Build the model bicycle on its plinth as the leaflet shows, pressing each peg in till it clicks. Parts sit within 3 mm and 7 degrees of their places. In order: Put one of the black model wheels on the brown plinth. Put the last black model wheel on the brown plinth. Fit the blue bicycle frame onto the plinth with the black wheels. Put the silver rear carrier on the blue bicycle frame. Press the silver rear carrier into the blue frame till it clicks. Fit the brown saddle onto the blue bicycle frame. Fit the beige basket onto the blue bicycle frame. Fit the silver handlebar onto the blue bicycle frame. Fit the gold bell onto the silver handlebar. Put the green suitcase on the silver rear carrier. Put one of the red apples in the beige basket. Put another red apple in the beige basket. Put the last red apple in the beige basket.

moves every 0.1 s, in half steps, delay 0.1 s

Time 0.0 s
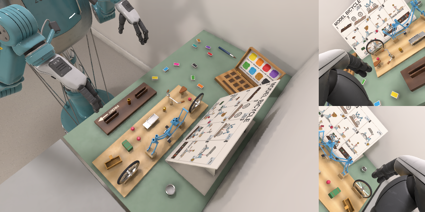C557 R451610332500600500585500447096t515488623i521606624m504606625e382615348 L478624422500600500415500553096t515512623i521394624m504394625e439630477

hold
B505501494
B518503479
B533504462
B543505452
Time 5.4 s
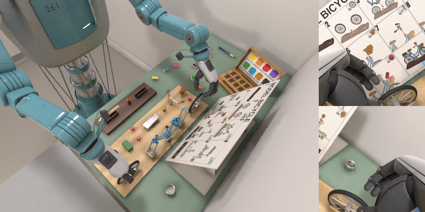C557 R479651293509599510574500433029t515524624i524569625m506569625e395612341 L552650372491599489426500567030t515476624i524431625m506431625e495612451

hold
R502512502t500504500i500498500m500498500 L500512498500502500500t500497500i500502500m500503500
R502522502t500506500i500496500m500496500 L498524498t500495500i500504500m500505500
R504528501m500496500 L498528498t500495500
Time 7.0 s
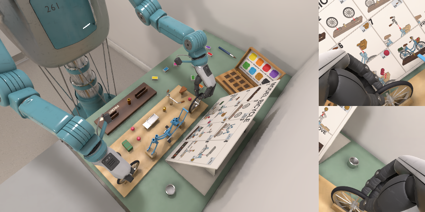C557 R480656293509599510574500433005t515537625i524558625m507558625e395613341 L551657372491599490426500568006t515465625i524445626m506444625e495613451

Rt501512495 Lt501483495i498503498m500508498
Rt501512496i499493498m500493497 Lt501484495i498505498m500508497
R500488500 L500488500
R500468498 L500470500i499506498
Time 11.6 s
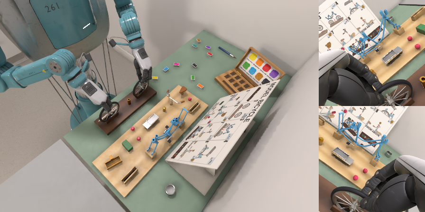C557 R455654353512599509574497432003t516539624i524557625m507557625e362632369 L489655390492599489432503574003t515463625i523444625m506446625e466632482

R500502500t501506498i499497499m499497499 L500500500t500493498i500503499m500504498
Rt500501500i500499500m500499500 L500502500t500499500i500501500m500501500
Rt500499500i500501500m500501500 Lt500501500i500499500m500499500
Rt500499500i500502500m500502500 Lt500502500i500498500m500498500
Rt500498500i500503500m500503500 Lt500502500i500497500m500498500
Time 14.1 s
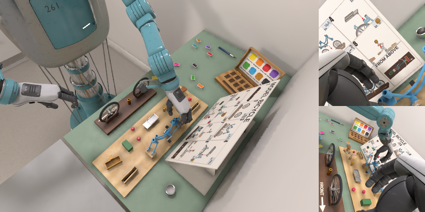C557 R431624334514597518598484509044t515517625i524577626m507576625e336607336 L523651340500600500426500567035t515479624i524428626m507428626e488602428

hold
hold
L500514500t500494500i500506500m500506500e504498501
L500526502e506498501
L500532502500498498500i500506500m500506500e502500500
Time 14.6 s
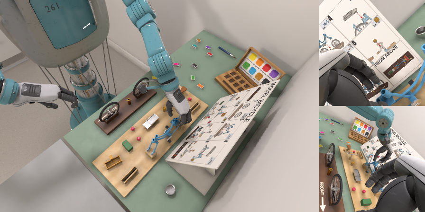C557 R431624335514597518598484509044t515517625i524577626m507576625e336607336 L523653340500600500426500567030t515476624i524431626m507431626e489602428

L500528500t500496500i500506500m500506500
L500516500500500500500t500496500i500506500m500506500
Li500506500m500506500
L500500500t499496500i500506500m500506500
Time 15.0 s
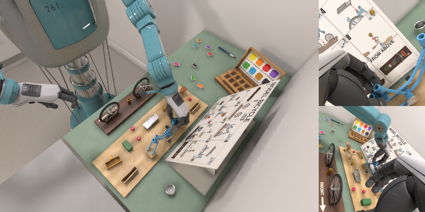C557 R431624335514597518598484509044t515517625i524577626m507576625e336607336 L524658340500600500426500567018t516471624i524438626m507438626e488602428

Lt499496500i500506500m500506500
Lt500496500i500506500m500500499
Lt500498500i500507499
Lt500497499i500503499m500504499
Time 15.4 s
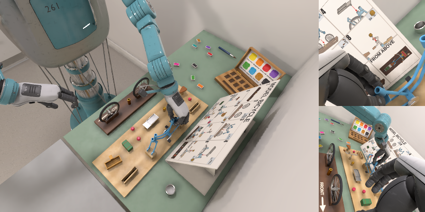C557 R431624335514597518598484509044t515517625i524577626m507576625e336607336 L524657340500600500426500567009t515467625i524445626m507442626e488602428

Lt501490497i499505497m499508498
Lt502483494i498507496m499510496
Lt502483494i498507497m499509496
Lt501490497i498505498m500505498
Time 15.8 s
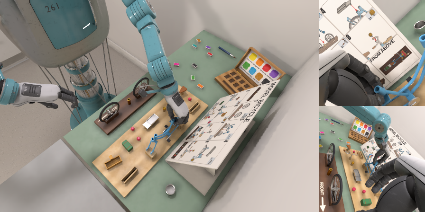C557 R431624335514597518598484509044t515517625i524577626m507576625e336607336 L524658341500600500426500567002t515464623i524447624m506446624e488602428

hold
Li499505498
L500490500i499506498
L500470500
L493452507
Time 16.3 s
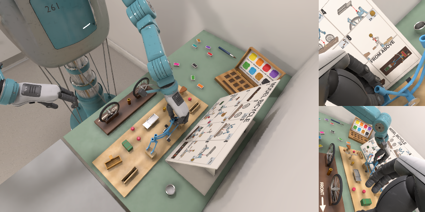C557 R431624335514597518598484509044t515517625i524577626m507576625e336607336 L523656340500600500426500567002t515464624i523447625m507447624e489602428

L478446521498500500500
L461448539t501488496i499506498m499505498
L446448553496500500500t501486495i499507497m499506497
L437450560494500503500t501484495i498508497m499507497
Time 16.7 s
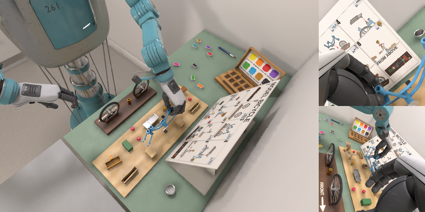C557 R431624334514597518598484509044t515517625i524577626m507576625e336607336 L518645346500600498426502567002t515464624i524447625m506447624e492605434

L431454563494500503500
L429458563494500503500t502484494
L429462565494500503500e499524544
L430466567496500502500
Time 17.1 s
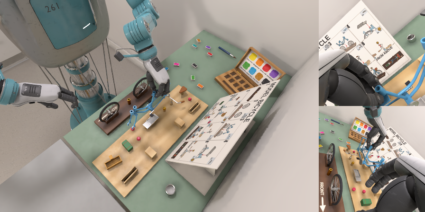C557 R431624335514597518598484509044t515517625i524577626m507576625e336607336 L503635359500600492426505567001t515463624i523447625m506447624e492613446

L428470567496500502500
L428478565496500502500
L429486563
L442500554498500502500
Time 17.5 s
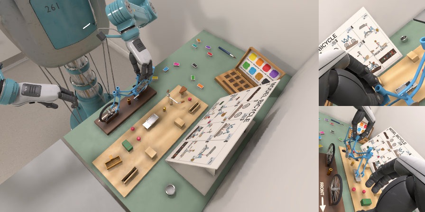C557 R431624335514597518598484509044t515517625i524577626m507576625e336607336 L488629373499599489426507567001t515463623i523447625m506447625e490618455

L462518535
L480522519
L491512505502500500500
hold
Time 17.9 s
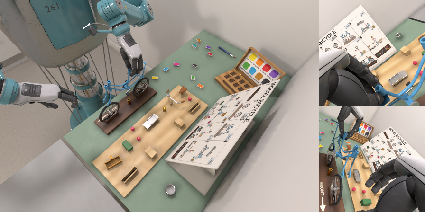C557 R431624335514597518598484509044t515517625i524577626m507576625e336607336 L481632380498599488426507567001t515463623i523447625m506447625e487622461

hold
hold
L500516500498504500500e506498515
L500532500498506498500
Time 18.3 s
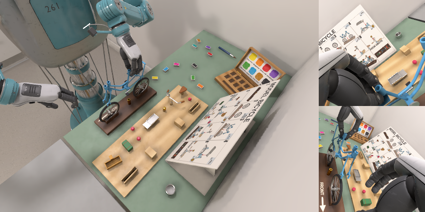C557 R431624335514597518598484509044t515517625i524577626m507576625e336607336 L481632379499599488426507567001t515463623i523447625m506447625e487622461

L500546500498506498500
L500554500
L500552500
L500544500
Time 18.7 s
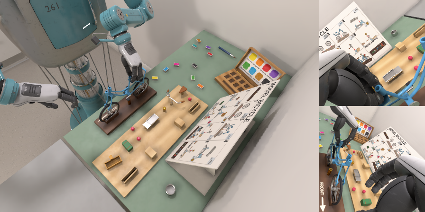C557 R431624335514597518598484509044t515517625i524577626m507576625e336607336 L481642379499599488428508569001t515463623i523447625m506447625e486623466

L500526500
hold
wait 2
L500502502
L502504502
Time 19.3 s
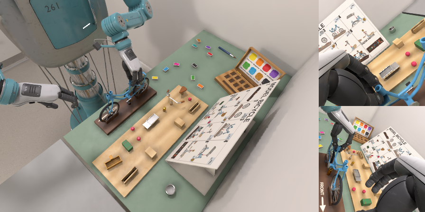C557 R431624335514597518598484509044t515517625i524577626m507576625e336607336 L481647379499599487428508569001t515463623i523447625m506447625e485624469

L500508500
L500510500
hold
L500502500
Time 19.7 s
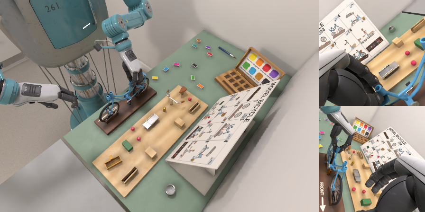C557 R431624335514597518598484509044t515517625i524577626m507576625e336607336 L481649379499599487428508569001t515463623i523447625m506447625e485624470

hold
hold
L500506500
L500510500
L498512500500498498500
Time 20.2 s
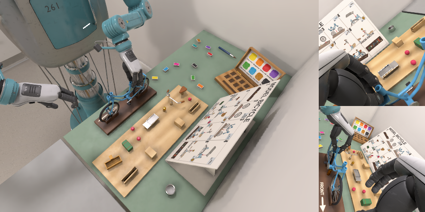C557 R431624335514597518598484509044t515517625i524577626m507576625e336607336 L481649379499599487428508569001t515463623i523447625m506447625e485624470

L498512500
hold
hold
L500502500
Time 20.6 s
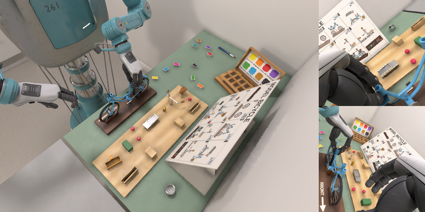C557 R431624335514597518598484509044t515517625i524577626m507576625e336607336 L481651379500599487428509568000t515463623i523447625m506447625e484625470

L500498500
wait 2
Lt501489496i499505498m500504498
L500500500t501503499i501492500m501491500
Lt500519501i501479501m501478501
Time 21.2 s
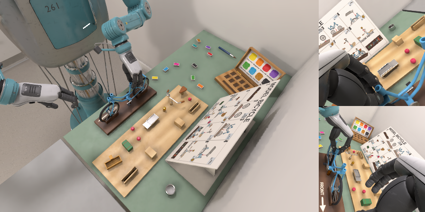C557 R431624335514597518598484509044t515517625i524577626m507576625e336607336 L481651379500599487428509568001t515463623i523447625m506447625e484625470

Lt500524501i501474501m500474501
Lt500525501i500480500
L500498500t500514500i500490499m500490500
L500480500t500504500e511494493
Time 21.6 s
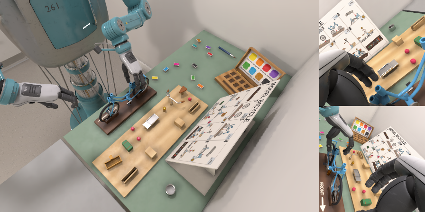C557 R431624335514597518598484509044t515517625i524577626m507576625e336607336 L481651379500599487428509568051t515487624i524421626m506421626e484625470

L500458498t500499500
L505448491
L512450480502500502500
L525476459504500501500
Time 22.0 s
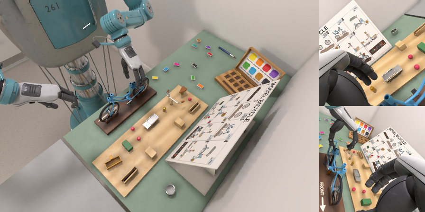C557 R431624335514597518598484509044t515517625i524577626m507576625e336607336 L481642378500599487428509568054t515488624i524420625m507419626e486623467

L537508437506498499500
L541536428508498499500
L541554428508498501500
L542566430508498501500
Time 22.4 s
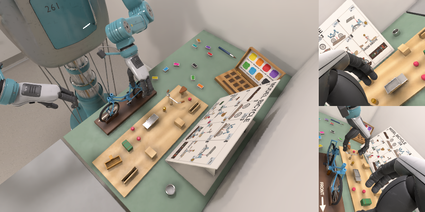C557 R431624334514597518598484509044t515517625i524577626m507576625e336607336 L489645365500600493427505568053t515488624i524420625m507419626e487621456

L538572435508498499500e493482446
L533576441508498499500
L530574452
L520564467502500500500
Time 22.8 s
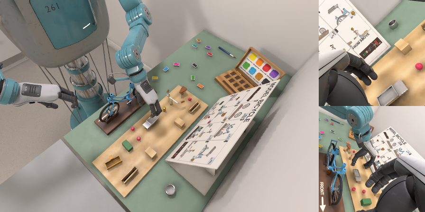C557 R431624334514597518598484509044t515517625i524577626m507576625e336607336 L497661352499600500426500567053t515488624i524419625m507419626e485617444

L510548483
L503526494
hold
L500502500
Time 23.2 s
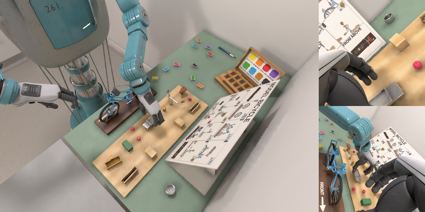C557 R431624335514597518598484509044t515517625i524577626m507576625e336607336 L499669349499600500426499567053t515488624i524419625m507419626e482616439

hold
hold
L500514500t500494500i500505500m500505500
L500526500
L500532500i500505500m500506500
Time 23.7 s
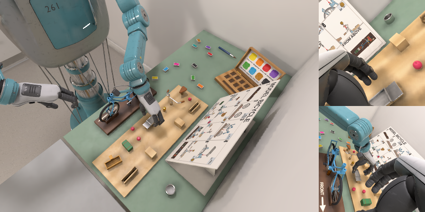C557 R431624335514597518598484509044t515517625i524577626m507576625e336607336 L499670349499600500426500567052t515487624i524420625m507420626e482616439

L500528500500500498500t500496500i500505500m500506500
L500516502t500497500i500505500m500506500
L500506500t500497500i500505500m500506500
Lt500497500i500505500m500506500
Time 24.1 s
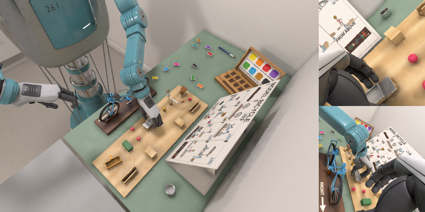C557 R431624335514597518598484509044t515517625i524577626m507576625e336607336 L499675349500600500426500567038t516481624i524427625m507428626e480617439

L500500500t500496500i500505500m500506500
Li500505500m500506500
Lt499496500i500505500m500506499
Lt499501500i500505500m500501499
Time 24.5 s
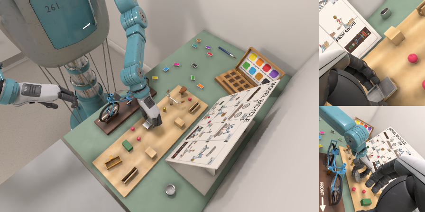C557 R431624335514597518598484509044t515517625i524577626m507576625e336607336 L499676349500600500426500567029t516477624i524433625m507434626e480617439

Lt500494499i499502499m500503498
Lt501488497i499504498m499505498
Lt501482495i499507497m499508497
Lt501483496
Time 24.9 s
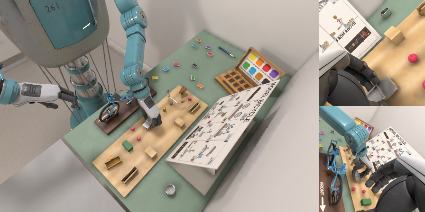C557 R431624335514597518598484509044t515517625i524577626m507576625e336607336 L499676349500600500426500567027t516477624i524434625m507436625e480617439

L500488500i499508498m500509497
L500470500
L499454506
L496446517500502500500
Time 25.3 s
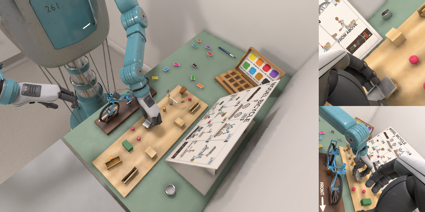C557 R431624334514597518598484509044t515517625i524577626m507576625e336607336 L499673349500600500426500567025t516475624i524435625m506436625e480617439

L490440531e526504533
L484436550500504500500e530506547
L478434563500506502500
L475434572500506502500
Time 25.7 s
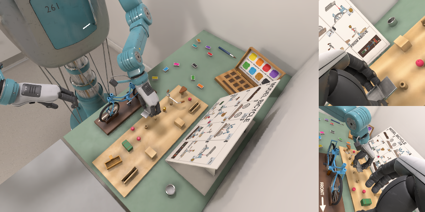C557 R431624334514597518598484509044t515517625i524577626m507576625e336607336 L497660356500600499427501568025t516476624i524435625m507436625e485618446

L473438576500506502500
L475442578500508500500
L474452580
L472464582502504502500
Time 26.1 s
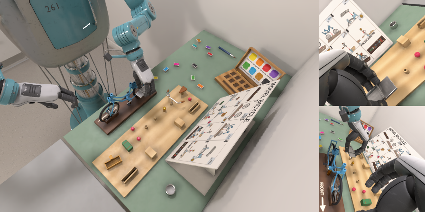C557 R431624334514597518598484509044t515517625i524577626m507576625e336607336 L491647371500600498431501572025t516476624i524435625m507436625e490620459

L476486567502504502500e510502551
L485510544
L493520523
hold
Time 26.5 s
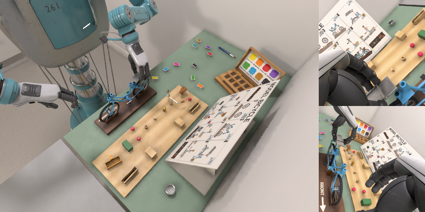C557 R431624335514597518598484509044t515517625i524577626m507576625e336607336 L487643385499600498432501574025t516476624i524435625m507436625e491620470

hold
hold
L500502500502500498500
L500506500501500496500
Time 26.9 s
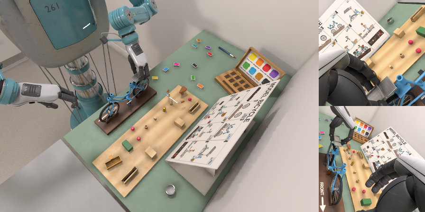C557 R431624335514597518598484509044t515517625i524577626m507576625e336607336 L486645386499600499432500574025t516476624i524435625m507436625e491621471

L500508498500500496500
L498508500
L500508502496498502500
L502508502495498505500
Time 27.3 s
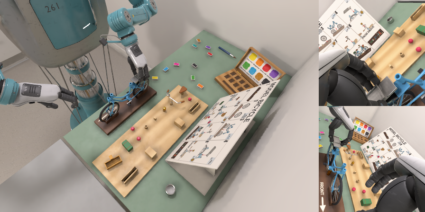C557 R431624335514597518598484509044t515517625i524577626m507576625e336607336 L486646386501600499432502574025t516476624i524435625m507436625e490621471

L502508502493500507500
L500508502493502507500
L500506502
hold
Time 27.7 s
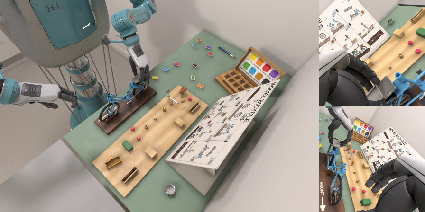C557 R431624335514597518598484509044t515517625i524577626m507576625e336607336 L487648387497600494432502574025t515475624i524435625m507436625e490621475

hold
Lt500492498i499504499m500504498
Lt500499500i500500501m500501500
Lt500501500i500499500m500499500
Lt500502500i500499500m500498500
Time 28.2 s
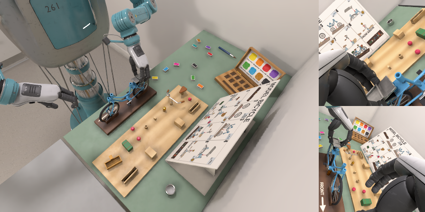C557 R431624335514597518598484509044t515517625i524577626m507576625e336607336 L487648387497600494432502574027t515476624i524434626m507435626e490621476

Lt500502500i500498499m500498500
L500496498t500503500i500497500m500497500
L500478498t500506500i500492500m500491500
L501462492502500498500t500504500
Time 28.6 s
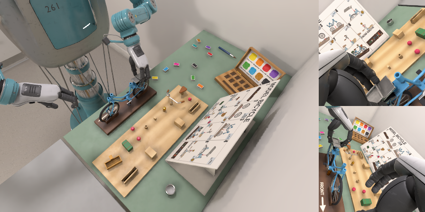C557 R431624335514597518598484509044t515517625i524577626m507576625e336607336 L486647386497600494432502574032t515479624i524431625m507432626e490621476

L500464470506500497500t500502500
L500476450509498495500
L500498452509500495500
L502516468
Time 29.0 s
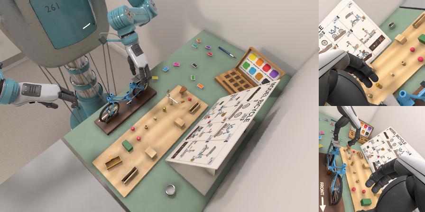C557 R431624334514597518598484509044t515517625i524577626m507576625e336607336 L487641379499600498432501573042t515482624i524425625m507425626e491620465

L500516486
hold
hold
hold
L500506500500498500500
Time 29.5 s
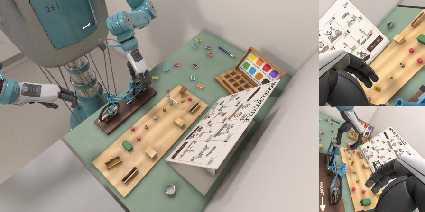C557 R431624334514597518598484509044t515517625i524577626m507576625e336607336 L487643377500600500432500574042t515482624i524425625m507425626e490620461

L500512500
L500514500
L500514500
L502518500
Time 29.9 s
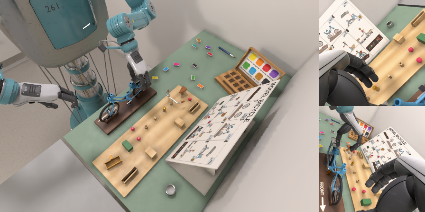C557 R431624335514597518598484509044t515517625i524577626m507576625e336607336 L487645377500600500432500573043t515483624i524425625m507425626e489620462

L502518502t499498500
L500516502
hold
Lt499498501
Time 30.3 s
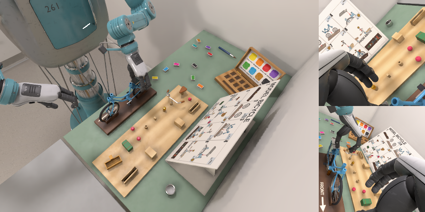C557 R431624335514597518598484509044t515517625i524577626m507576625e336607336 L487647376500600500432500573043t516483624i524425625m507425626e489621462

L502508502t499498501
hold
L502498502t498502500i500496500m500496500
L504478503t498503500e512490497
L523466507
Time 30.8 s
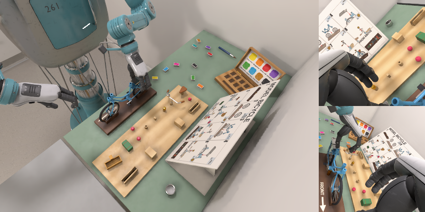C557 R431624335514597518598484509044t515517625i524577626m507576625e336607336 L487646377499600500432499573043t516482625i524424625m507424626e489621462

L550474516500502498500t500503499
L575498523500504500500
L592518529500504500500t501501500
L598532530500504500500t501500500
